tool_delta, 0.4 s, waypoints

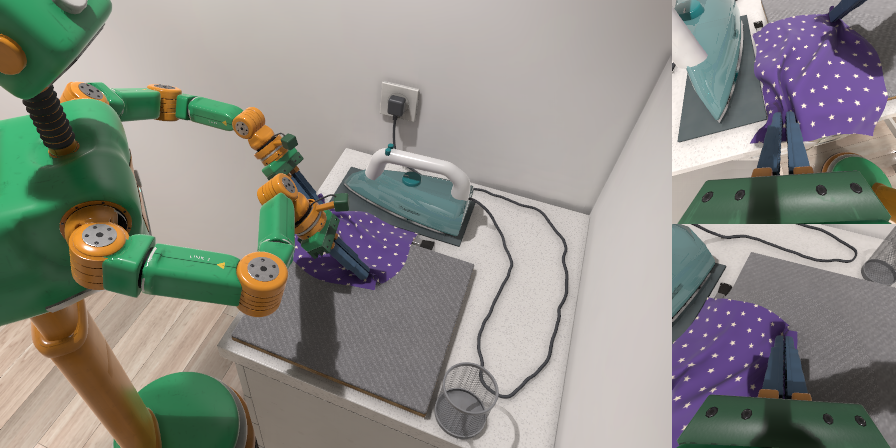R 50 809 620, 65 74 -16, -23 0 -97, 2. L -41 838 816, 61 69 -39, -55 1 -83, 7. Camera 853, 0 74 67, 100 0 0

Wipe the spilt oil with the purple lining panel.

R499498499500500500498 L509499522500498500500
